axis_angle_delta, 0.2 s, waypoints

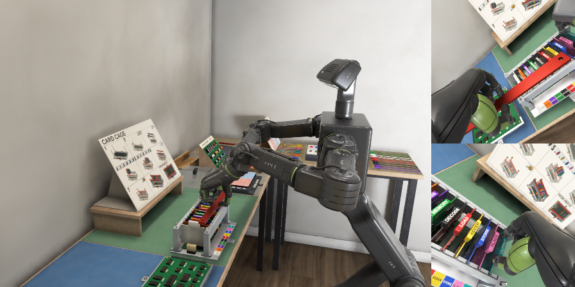R 483 138 108, 1 2 -100, 100 -1 1, 20, tips 14 22 124, 14 70 125, 7 45 63, -10 43 56, -22 42 51. L 401 367 193, 1 0 -100, -100 9 -1, 6, tips 19 -31 107, 18 -61 108, 6 -44 65, -9 -40 58, -19 -35 60. Base. Camera 105 1438 702, 26 -93 -26, -96 -27 2

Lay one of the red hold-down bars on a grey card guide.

right position: -0.2 0.0 -1.1; rotation: -0.93 0.37 -0.03 0.6; gripper: 0.5; thumb: 0.4 3.7 -1.4; index: 0.7 -3.7 -1.6; middle: 0.0 0.0 0.0; ring: 0.0 -0.1 0.0; little: 0.0 0.0 0.0
left position: 0.1 0.1 0.0; rotation: 0.43 0.90 0.06 0.3; gripper: 0.0; thumb: 0.2 -2.3 -1.5; index: 0.5 2.2 -1.6; middle: 0.0 0.0 0.0; ring: 0.0 0.0 0.0; little: 0.1 0.0 0.0
base: 0.0 0.0 0.0
